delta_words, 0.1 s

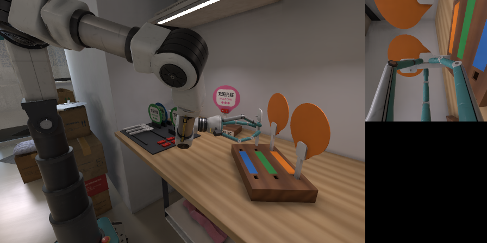R 290 246 634, 99 8 -7, -3 86 51, 20, tips 0 -16 199, 14 7 199, -16 9 200. Base. Camera 1209, -1 31 95, 100 4 0

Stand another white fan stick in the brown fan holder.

R right 0 close 3t500501500i499501500m503498499
